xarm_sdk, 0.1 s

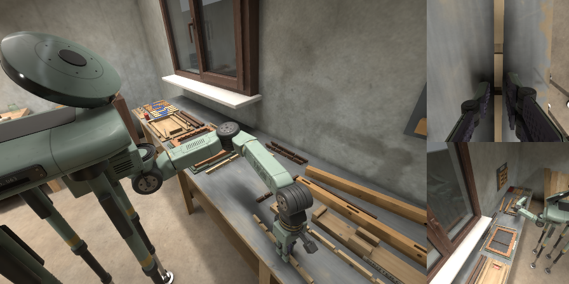R 512 -440 16, 0 0 -100, -100 9 0, 21. Base. Camera 187 -646 672, 41 75 -52, 83 -54 -12
arm.set_servo_cartesian([512.0, -439.7, 16.4, -180.0, 0.0, -94.9])
arm.set_gripper_position(150)
base.move(0.0, 0.0, 0.0)

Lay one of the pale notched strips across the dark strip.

arm.set_servo_cartesian([512.0, -439.7, 16.6, -180.0, 0.0, -94.9])
arm.set_gripper_position(2)
base.move(-0.2, -0.1, 0.0)
